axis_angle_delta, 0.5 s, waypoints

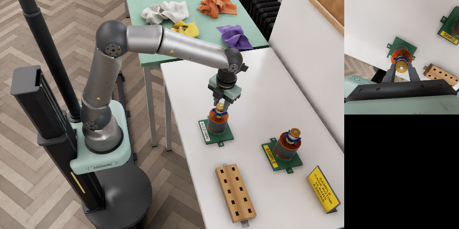R 508 -90 168, 0 0 -100, 52 -85 0, 32. Base. Camera 176 -701 976, 14 60 -79, 97 -23 0

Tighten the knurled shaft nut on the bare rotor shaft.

rotation: 0.00 -0.01 -1.00 5.7; gripper: 0.0
base: 0.0 0.0 0.0
